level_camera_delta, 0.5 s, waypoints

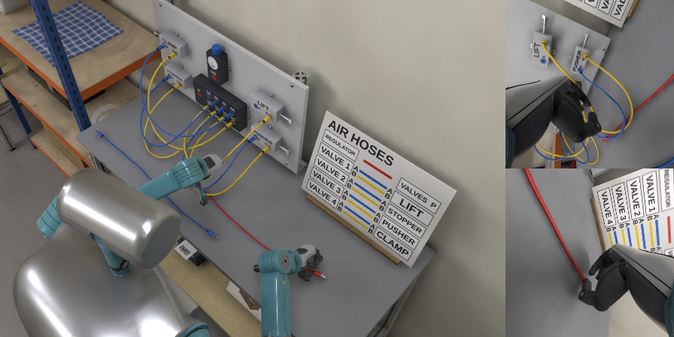R 182 1326 702, 44 88 -17, 48 -7 87, 6, tips 17 32 107, 18 62 108, 7 43 75. L -147 1197 972, -29 88 37, -70 7 -71, 6, tips 18 -32 106, 18 -62 108, 6 -44 74. Base. Camera 1337, 0 77 64, 100 0 0

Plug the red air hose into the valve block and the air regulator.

R501514500500500500501t500500500i499500500m500500500 L500500500500500500501t500500500i500500500m500500500 B500500500
